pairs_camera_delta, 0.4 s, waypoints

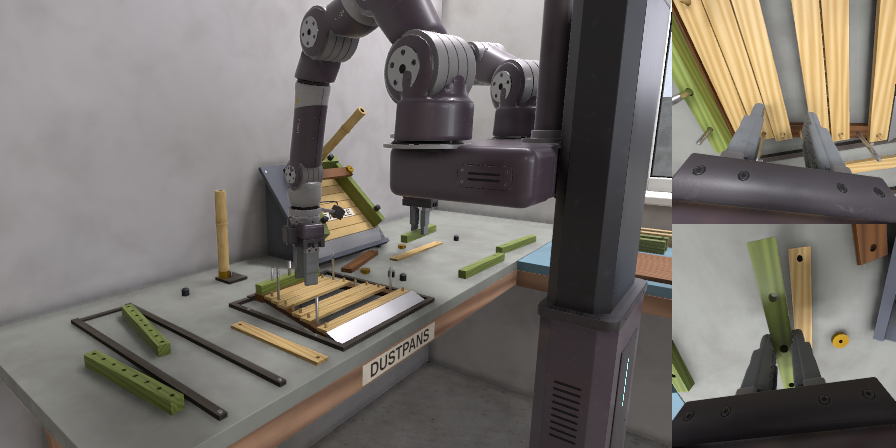R 252 17 1423, 1 98 20, -80 -11 58, 21. L -65 113 1025, 0 98 21, 44 19 -88, 45. Base. Camera 388, 0 -98 -20

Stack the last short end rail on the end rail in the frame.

R: position x=-114 y=+3 z=-98 rotation rx=-0.1 ry=+1.1 rz=+0.5 grip=-21 | L: position x=-23 y=+14 z=-76 rotation rx=-0.2 ry=+24.6 rz=+5.4 | base forward=+0 left=+0 turn_left=+0.0
